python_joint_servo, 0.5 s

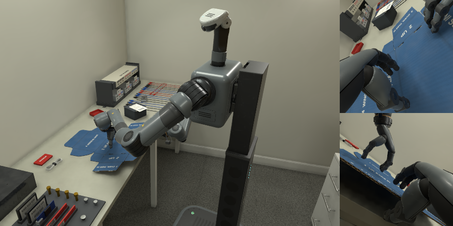R joints 39 37 -104 101 -45 -80 121, 446 3 41, 60 10 -79, 78 12 61, 62, tips 17 8 124, 27 86 125, 6 86 125, -16 87 121. L joints 33 41 -45 90 69 -54 -30, 583 119 48, 0 1 -100, -42 91 1, 65, tips 17 -6 124, 27 -88 125, 6 -88 124, -16 -90 121. Torso joints 708. Base. Camera -251 1109 865, 39 -81 -45, -90 -44 2
right.servo_j([0.682, 0.639, -1.811, 1.754, -0.792, -1.388, 2.111])
right.gripper.move(0.062)
right.move_thumb(0.017, 0.008, 0.124)
right.move_index(0.027, 0.086, 0.125)
right.move_middle(0.006, 0.086, 0.125)
right.move_ring(-0.016, 0.087, 0.121)
left.servo_j([0.574, 0.719, -0.782, 1.575, 1.206, -0.948, -0.521])
left.gripper.move(0.065)
left.move_thumb(0.017, -0.006, 0.124)
left.move_index(0.027, -0.088, 0.125)
left.move_middle(0.006, -0.088, 0.124)
left.move_ring(-0.016, -0.090, 0.121)
torso.move(0.708)
base.move(0.000, 0.000, 0.000)

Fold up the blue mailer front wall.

right.servo_j([0.682, 0.635, -1.811, 1.748, -0.791, -1.386, 2.112])
right.move_middle(0.006, 0.087, 0.125)
left.servo_j([0.490, 0.737, -0.799, 1.599, 1.197, -0.901, -0.576])
left.gripper.move(0.062)
left.move_thumb(0.017, -0.008, 0.124)
left.move_index(0.027, -0.086, 0.125)
left.move_middle(0.006, -0.087, 0.125)
left.move_ring(-0.016, -0.086, 0.121)
base.move(0.000, 0.000, 0.001)
